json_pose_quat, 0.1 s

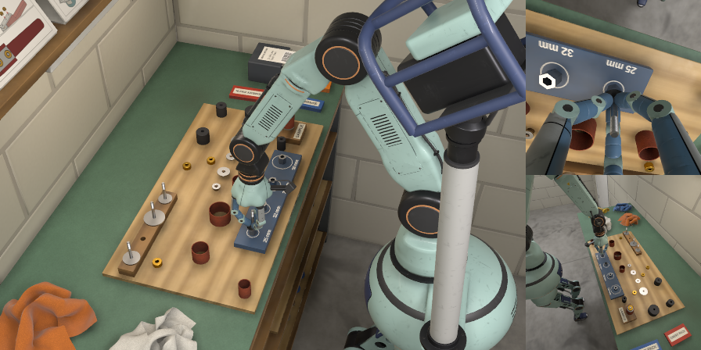R 374 -35 71, -1 1 -100, 26 97 0, 4, tips 0 -9 147, 9 5 146, -8 4 146. Base. Camera 47 1005 1268, 20 -69 -69, -96 -28 0
{"arm": {"position": [0.374, -0.035, 0.071], "rotation": [0.005, -0.130, -0.992, -0.002], "gripper": 0.004, "thumb": [0.000, -0.009, 0.147], "index": [0.009, 0.005, 0.146], "middle": [-0.008, 0.004, 0.146]}, "base": [0.000, 0.000, 0.000]}

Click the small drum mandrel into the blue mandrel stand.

{"arm": {"position": [0.374, -0.035, 0.073], "gripper": 0.008, "thumb": [0.000, -0.012, 0.147], "index": [0.011, 0.007, 0.146], "middle": [-0.011, 0.006, 0.146]}}
